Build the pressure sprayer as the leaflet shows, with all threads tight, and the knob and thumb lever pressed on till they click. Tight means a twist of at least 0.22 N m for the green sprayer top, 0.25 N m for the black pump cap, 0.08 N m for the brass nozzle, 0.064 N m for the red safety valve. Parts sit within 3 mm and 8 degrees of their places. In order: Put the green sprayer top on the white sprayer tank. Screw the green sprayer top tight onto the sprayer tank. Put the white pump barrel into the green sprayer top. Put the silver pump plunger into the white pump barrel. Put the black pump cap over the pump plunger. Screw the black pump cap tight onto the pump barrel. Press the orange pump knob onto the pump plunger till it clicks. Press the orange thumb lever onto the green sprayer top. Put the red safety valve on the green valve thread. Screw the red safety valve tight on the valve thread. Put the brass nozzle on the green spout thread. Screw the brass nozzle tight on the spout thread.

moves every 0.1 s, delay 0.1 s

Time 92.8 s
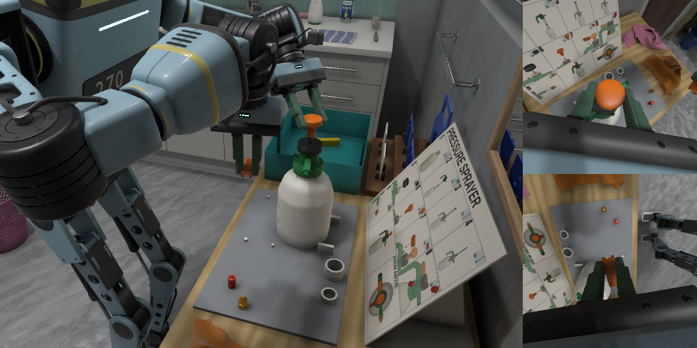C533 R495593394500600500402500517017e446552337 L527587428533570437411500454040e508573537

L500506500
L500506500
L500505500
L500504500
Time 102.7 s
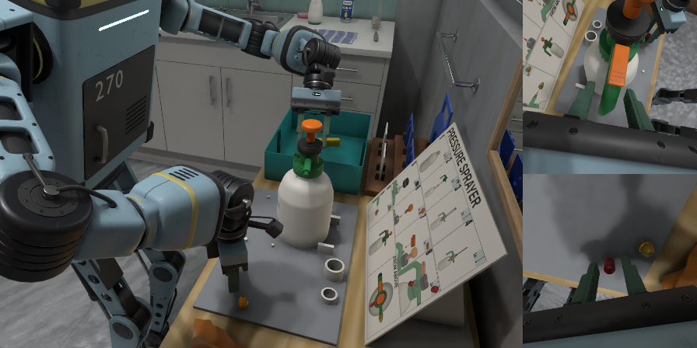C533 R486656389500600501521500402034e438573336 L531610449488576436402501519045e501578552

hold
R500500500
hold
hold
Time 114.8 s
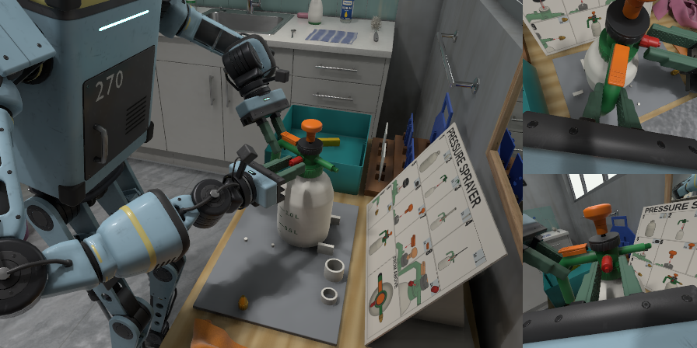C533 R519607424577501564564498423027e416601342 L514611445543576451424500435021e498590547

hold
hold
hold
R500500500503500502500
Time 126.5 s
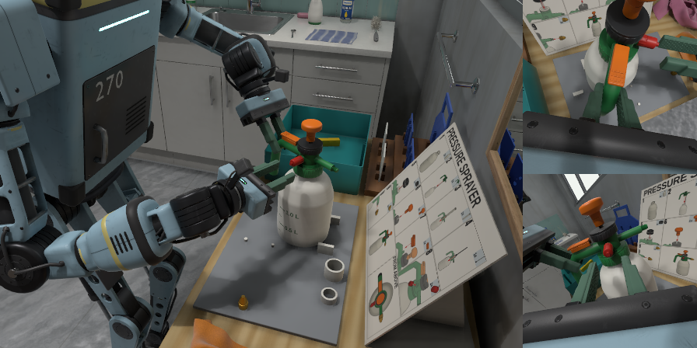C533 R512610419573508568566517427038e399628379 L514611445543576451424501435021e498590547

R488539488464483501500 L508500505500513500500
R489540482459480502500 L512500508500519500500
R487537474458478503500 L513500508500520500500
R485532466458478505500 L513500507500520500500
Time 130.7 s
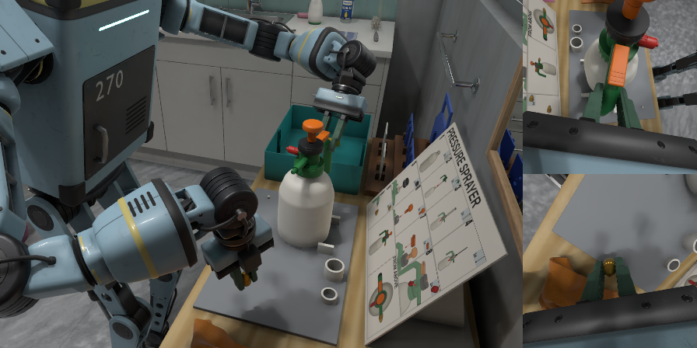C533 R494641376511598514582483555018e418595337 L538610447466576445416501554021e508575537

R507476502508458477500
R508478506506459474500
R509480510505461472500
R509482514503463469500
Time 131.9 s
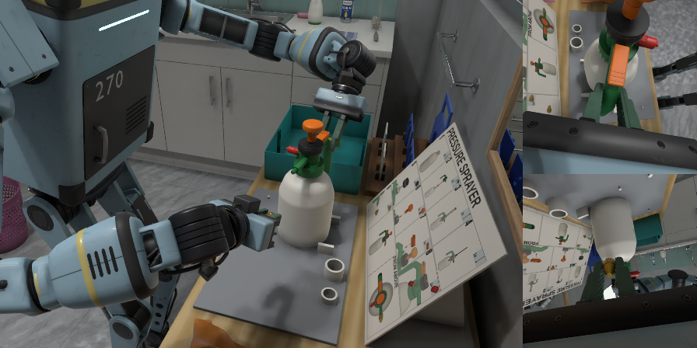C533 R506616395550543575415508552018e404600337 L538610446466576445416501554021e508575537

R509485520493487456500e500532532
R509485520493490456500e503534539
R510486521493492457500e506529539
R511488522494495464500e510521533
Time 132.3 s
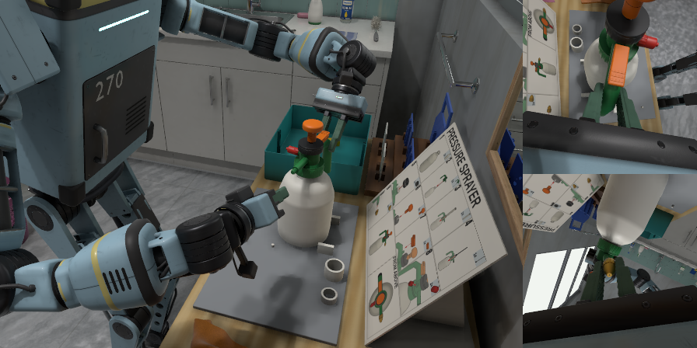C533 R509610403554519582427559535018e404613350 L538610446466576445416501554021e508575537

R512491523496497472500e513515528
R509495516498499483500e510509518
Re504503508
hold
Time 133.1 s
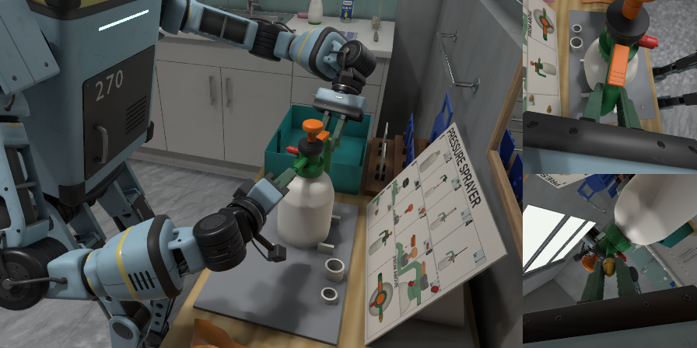C533 R514606411554501584457586527018e409620363 L538610447466576445416501554021e508575537

R500500501500499500500
R500500503499498500500
R502500504
R503500504
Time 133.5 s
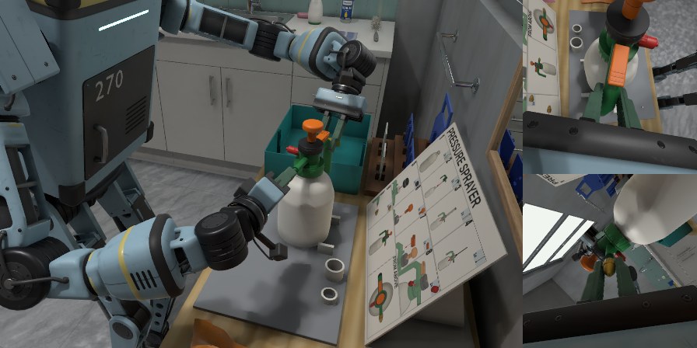C533 R514606412553501585457586526018e410619362 L538610447466576445416501554021e508575537

R503500505
R502500505
R502500504
R503499504
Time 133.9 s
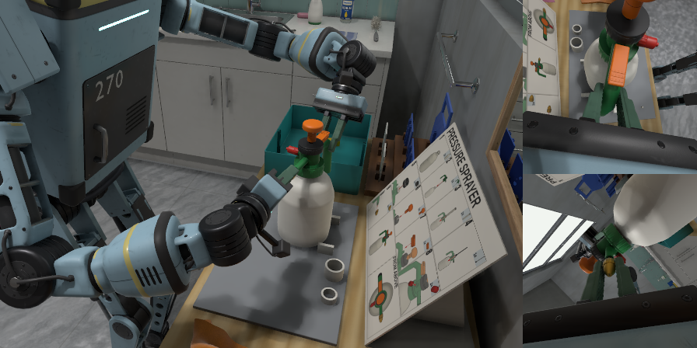C533 R515606414553501585457586526018e411619363 L538610447466576445416501554021e508575537

R503500505
R503500505
R503500504
R500500500
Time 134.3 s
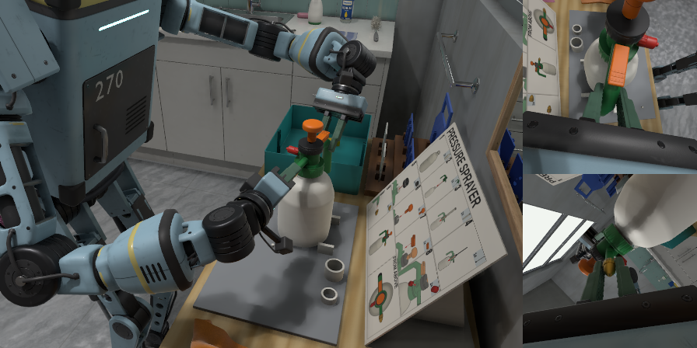C533 R517606416553501585457586526018e412620364 L538610447466576445416501554021e508575537

hold
hold
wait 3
R500500500513500520500
R500499500526500541500
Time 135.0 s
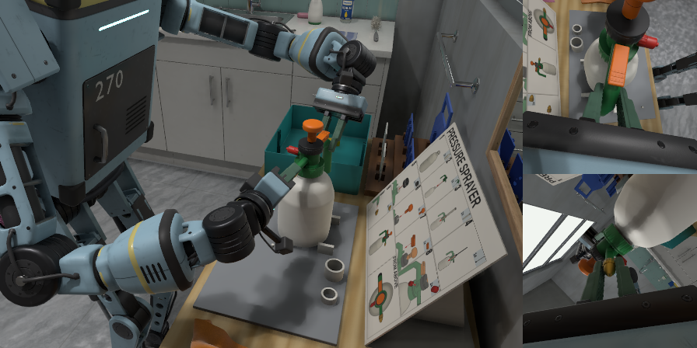C533 R517606416553501585457586526018e413620364 L538610447466576445416501554021e508575537

R500499500530500548500
R500499500530500548500e500493487
R500499500531500548500
R500500500531500548500e501491487
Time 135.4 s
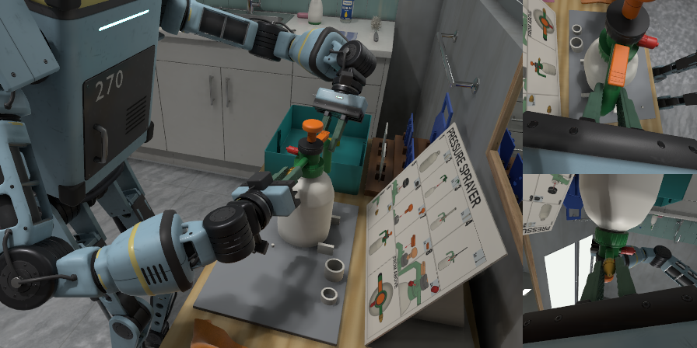C533 R517606416553501585421536549018e413618360 L538610446466576445416501554021e508575537

R501500500531500548500
R501500499531500548500
R500500500530500548500e501490486
R500500499530500548500
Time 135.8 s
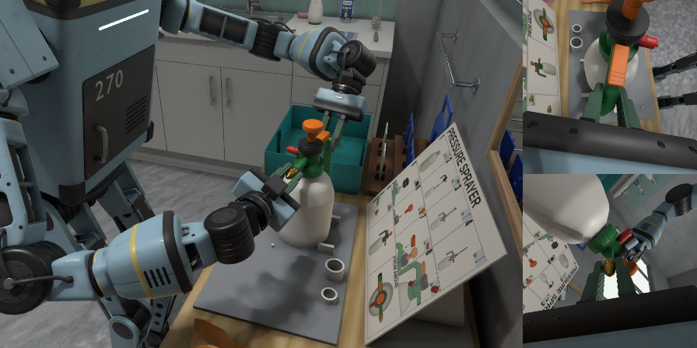C533 R517606416553500585430444544018e413614355 L538610446466576445416501554021e507575537

R500500499531501547500e502488485
R500500500531501547500
R500500500530500548500
R500500499531500548500
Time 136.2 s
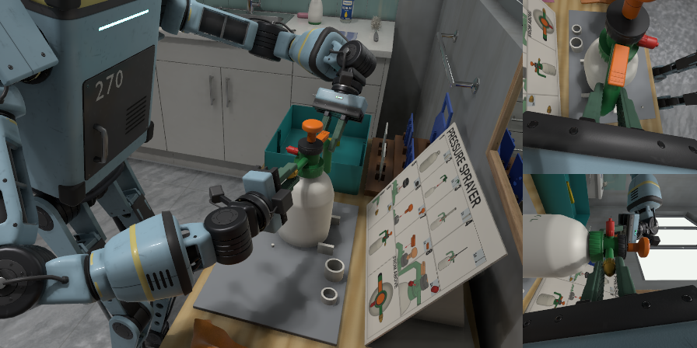C533 R517606416554500584490401506018e414609349 L538610446465576445416501554021e508575536

R500500500531500548500e504485486
R500500500531501548500
R500500500531501548500
R500500500531500548500
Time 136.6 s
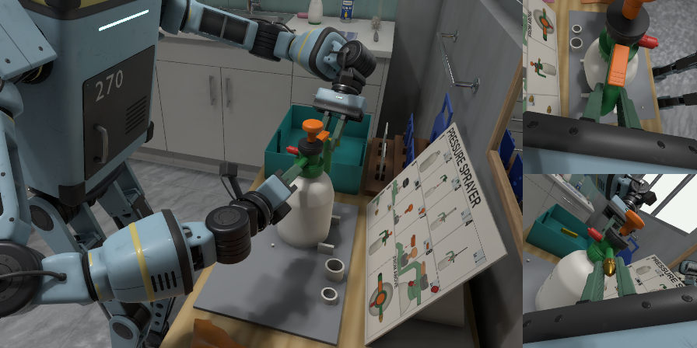C533 R517607416554500584550420468018e416603343 L538610446466576445416501554021e508575537

R500499500530500547500e506482487
R500499500530501548500
R500499500531501548500
R500500500531501548500
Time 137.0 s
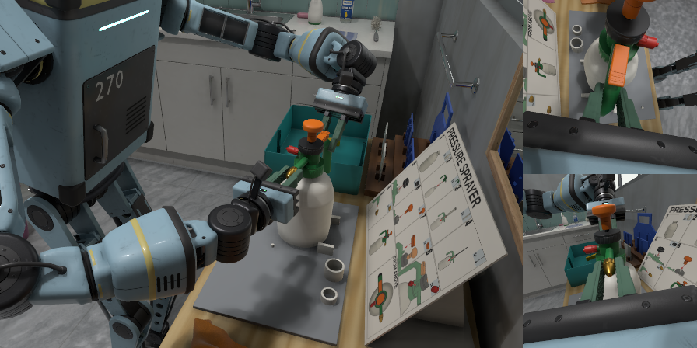C533 R517607416554501584584492447018e418595338 L538610446465576445416501554021e508575537

R500499499530501547500
R500499500530501548500
R500499500531501548500
R500499500529501545500
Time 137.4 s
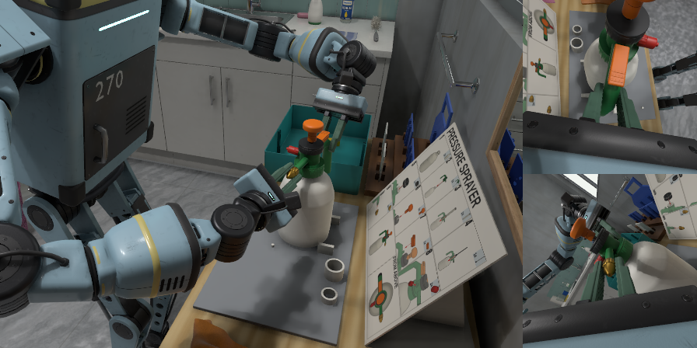C533 R517607416553502585552578466018e421590335 L538610446466576444415501553021e508575537

R499499500521501533500
R500499500513501520514
R500500500506500510512
R500500499502500503500
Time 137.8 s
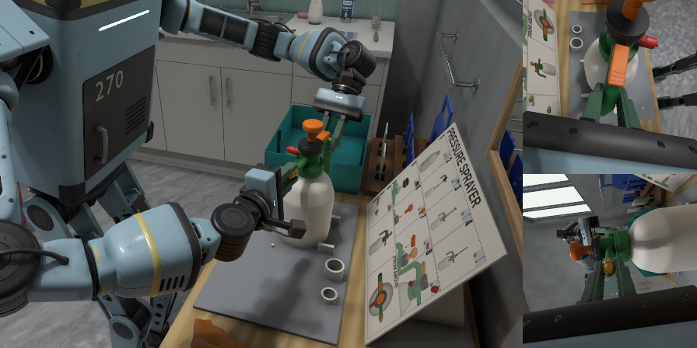C533 R517606416553501585505600495018e421589335 L538610446466576445415501553021e508575537

hold
hold
hold
hold
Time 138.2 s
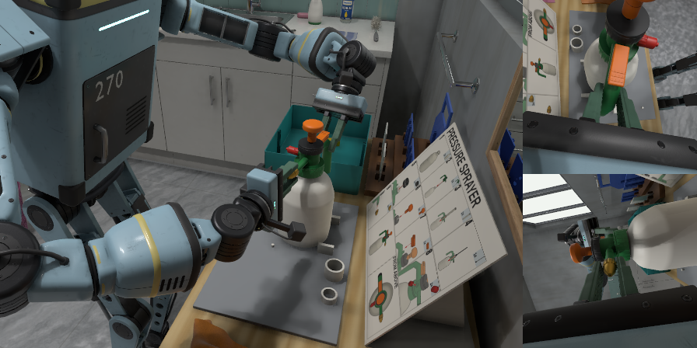C533 R517606416553501585502600497022e421589335 L538610446466576445415501553021e508575537

hold
R500500501498500497500
R500500501487500480500e492517509
R500500501475500461500
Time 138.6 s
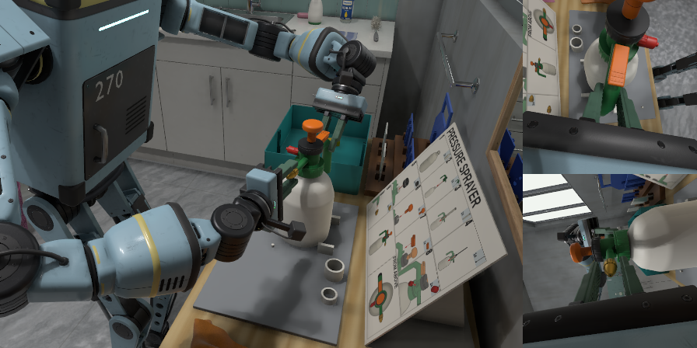C533 R517606416553501585508599493030e421590335 L538610446466576445416501554021e508575537

R500501499470500453500
R500500499469500452500
R501501500469500451500
R501500501469499451500
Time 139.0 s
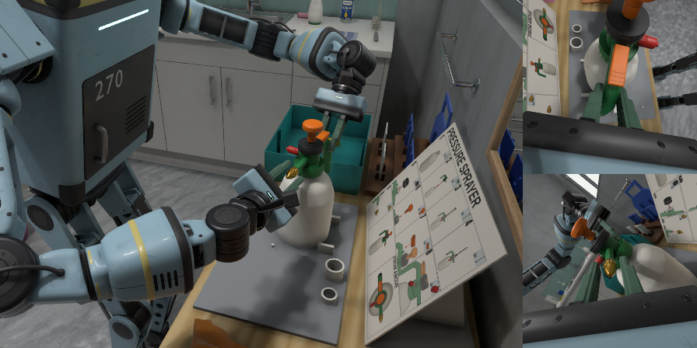C533 R517606416554502584567559456030e417599340 L538610446466576445416501554021e507575537

R500500500469500452500
R500500499469500452500
R501500500469500452500e497514513
R501500500469500451500
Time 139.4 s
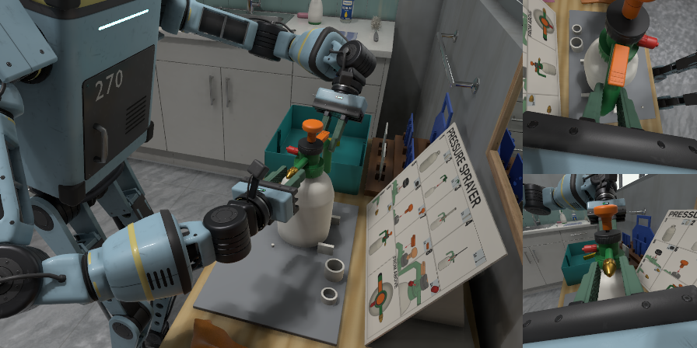C533 R517606416554501584582476448030e414606346 L538610446466576445416501554021e507575537

R500499500469499451500
R500499500469499452500
R500499500469500452500e499510514
R500499501469500451500
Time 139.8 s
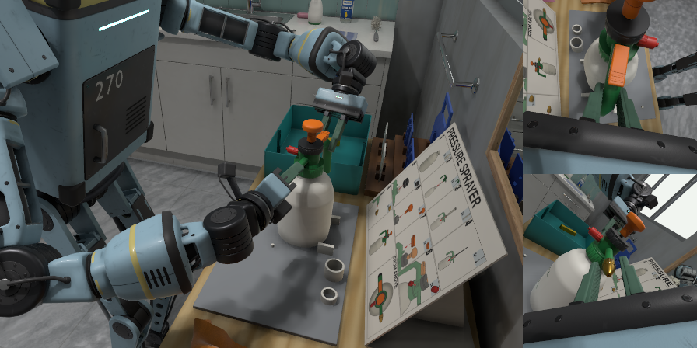C533 R517606416554500584538410476030e413613353 L538610446466576445416501554021e508575537

R500499501469500451500
R500500501469500451500
R500500500469500452500e501507510
R500499500469500452500
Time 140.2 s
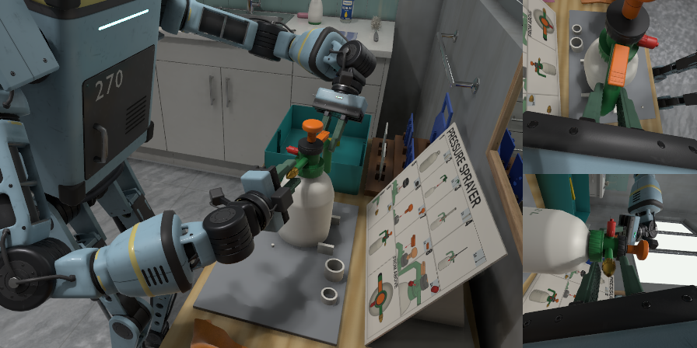C533 R517606416554499584466409521030e412617360 L538610446466576445416501554021e507575537

R500499501469499451500
R500499501468499451500
R500500500469500451500
R499500501471500455500
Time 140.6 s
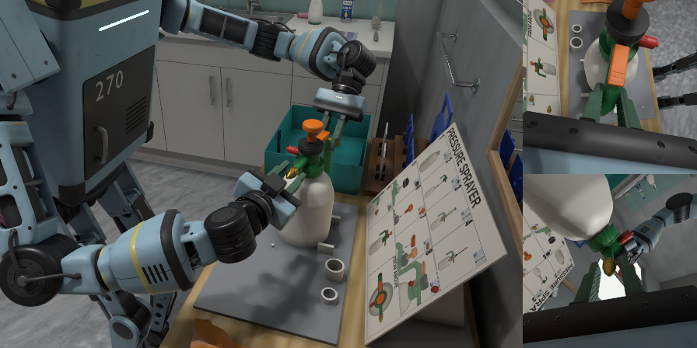C533 R517606416553500585418472551030e413620365 L538610446466576445416501554021e508575537

R499501501482500472500
R500500500493500490500
R500500500499500498500
hold
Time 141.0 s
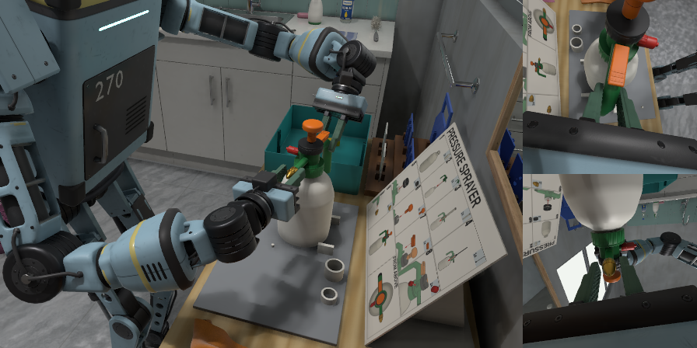C533 R517606416553501585416513552030e413621367 L538610446466576445416501554021e508575537

hold
R501501500
R501502499500501501478
hold
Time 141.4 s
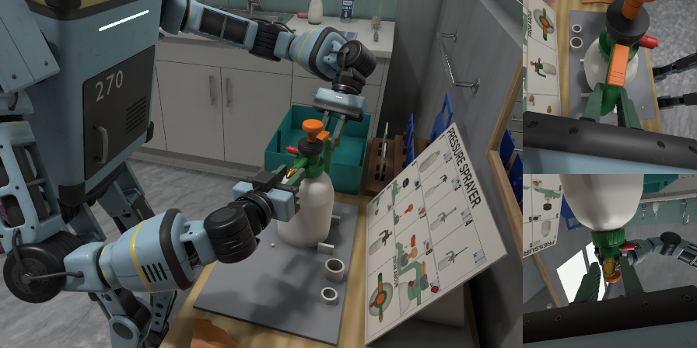C533 R517606416553500585416513552030e413621368 L538610446466576445416501554021e508575537

hold
hold
R500500500502500503500e499498496
R500500500512500519500
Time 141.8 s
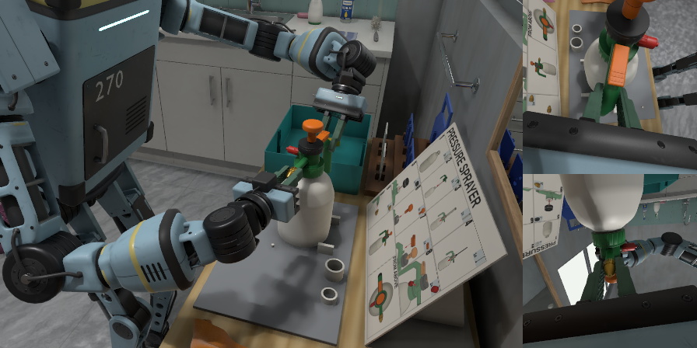C533 R517606416553501585416512553018e413621367 L538610446466576445416501554021e508575537

R500500500523500536500
R500500500528500544500
R500500500529500546500
R500500500530500546500
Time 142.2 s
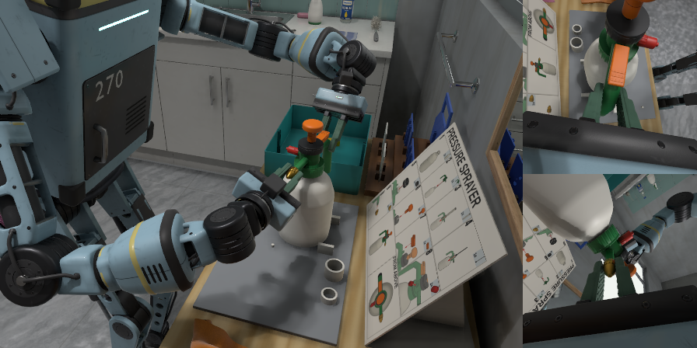C533 R517606416553501585426451547018e413620364 L538610446466576445416501554021e508575537

R500499500530500546500e500493487
R500499500529500546500
R500499499529500546500
R500499499530500546500
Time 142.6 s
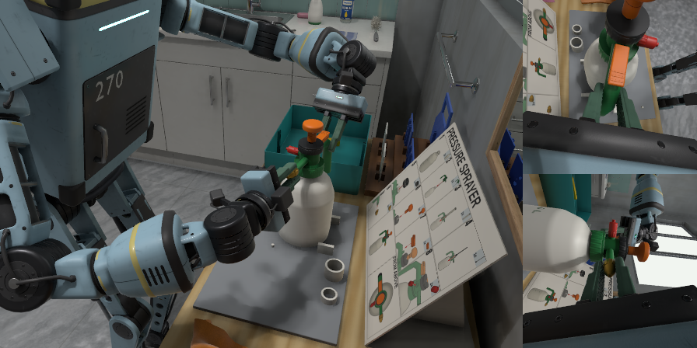C533 R517606416553501585481403513018e413617359 L538610446466576445416501554021e508575537

R500499499530500545500
R500499499529500545500e501489486
R500499499529501545500
R500499499530501546500
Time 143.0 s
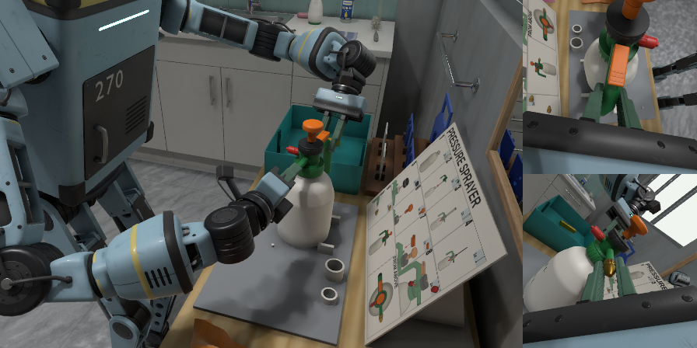C533 R517606416553500585547416471018e413613354 L538610446466576445415501553021e508575537

R500500499530501546500
R500499499530500546500e503487485
R500499499530501545500
R500499499529501545500
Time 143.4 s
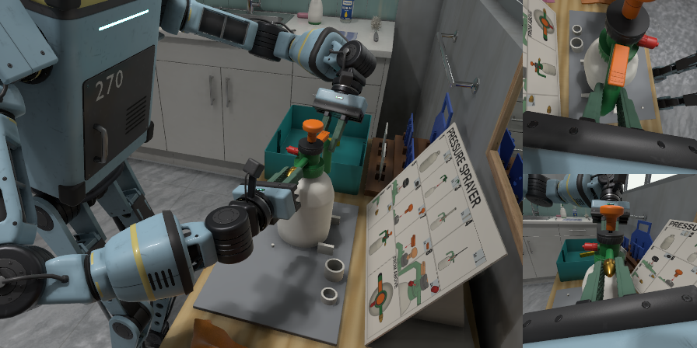C533 R517606416553500585583484447018e414608348 L538610446466576445415501553021e508575537

R500499499529501546500
R501499499530501546500
R501500499530501545500
R500500499529500545500e506483488
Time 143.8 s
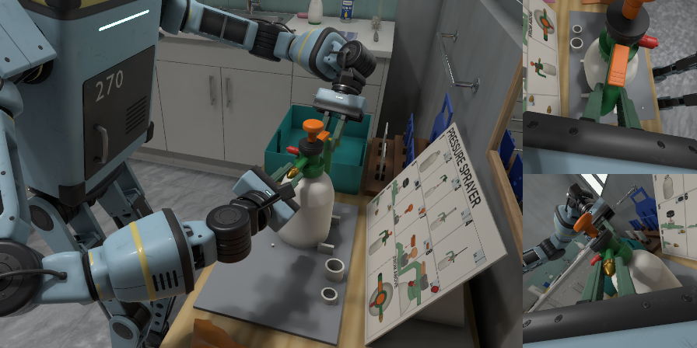C533 R517606416554500584566561457018e416602343 L538610446466576444415501553021e508575537

R500500499528500543500
R500500499521501533500
R500500499512500520515
R500500499505500508513
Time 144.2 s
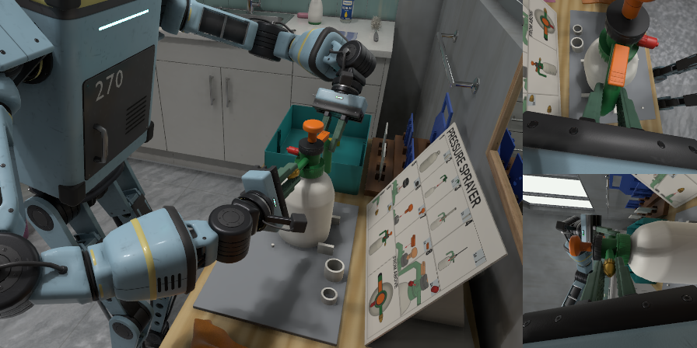C533 R517606416554501584521597486018e418596339 L538610446466576445415501553021e507575537

R499500499502500502500
hold
R500500501498500497500
R500500501487500481500
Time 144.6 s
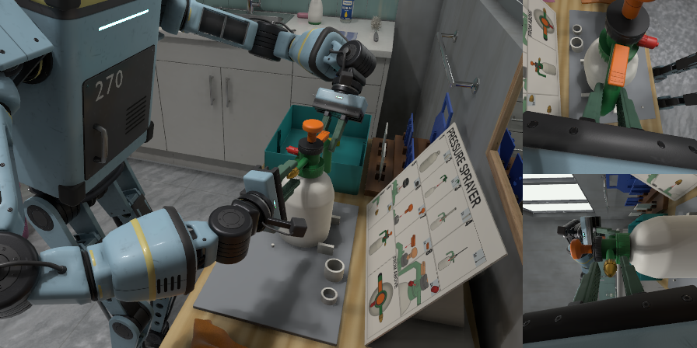C533 R517606416554500584517598489031e418596338 L538610446466576445416501553021e507575537

R500500501476500464500
R500499501472500456500
R500499500471500455500
R500500500471500454500e496513510
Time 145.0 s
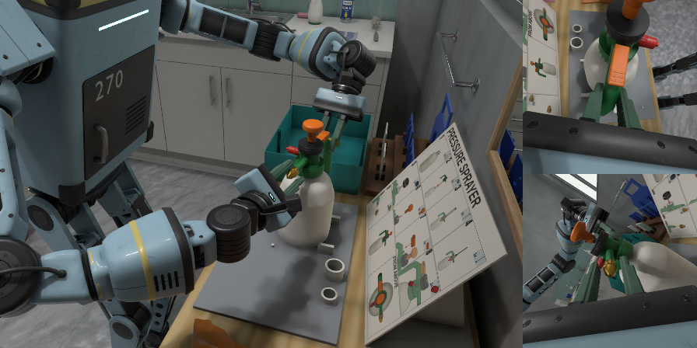C533 R517606416554501584562567459031e417600341 L538610446466576445416501554021e508575537

R500500500471500455500
R500500500471500455500
R500500501471499454500
R500500501471500455500
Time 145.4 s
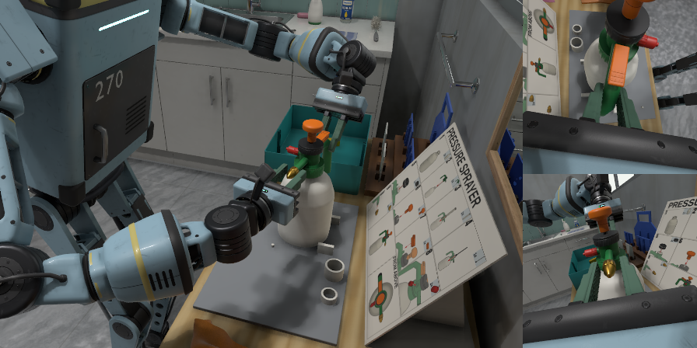C533 R517606416554500584584491446031e415606346 L538610446466576445416501554021e508575537

R500500500471500455500
R499500500471500455500
R500500501471500455500e498509512
R500500501470500454500
